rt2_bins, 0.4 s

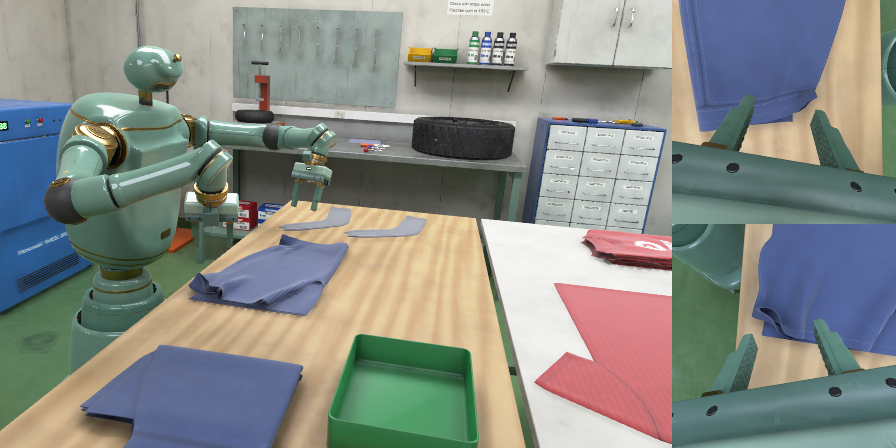R 476 -356 143, -13 35 -93, 94 33 -1, 60. L 578 66 139, -12 -36 -92, -95 32 0, 60. Base. Camera 951 -1411 525, -17 94 -28, 98 20 5

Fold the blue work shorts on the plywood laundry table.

0 158 98 154 116 122 81 116 130 150 155 141 123 176 116 128 128 128
